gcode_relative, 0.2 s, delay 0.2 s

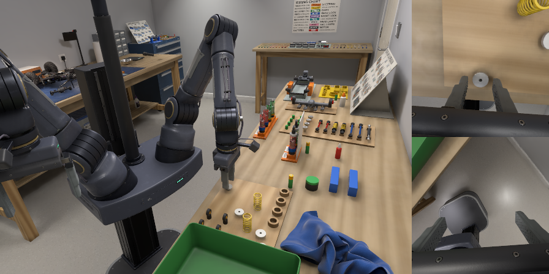R 310 -379 254, 0 1 -100, -39 -92 -1, 110. L 369 113 42, 0 0 -100, 30 -95 0, 39. Base. Camera 854 -449 589, -64 62 -45, 72 69 -7

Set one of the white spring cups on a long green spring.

T2 G91 G1 X0.3 Y0.5 Z-3.8 A0.0 B0.0 C0.0 S39.2
